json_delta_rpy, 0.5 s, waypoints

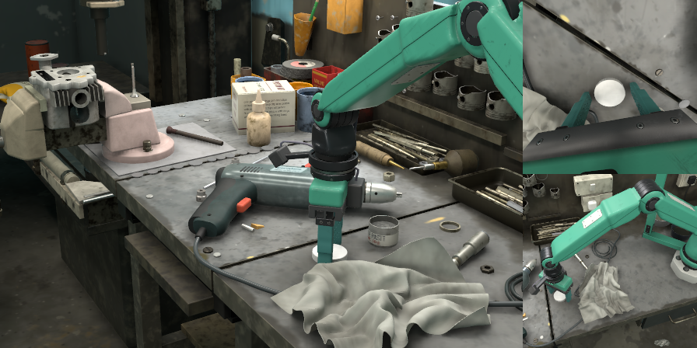R 396 -425 14, 0 0 -100, 0 -100 0, 70. Camera 230 610 561, 23 -90 -38, -97 -25 0

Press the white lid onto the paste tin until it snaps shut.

{"arm": {"position": {"x": -1.0, "y": -0.4, "z": 6.8}, "grip": 0.38}}
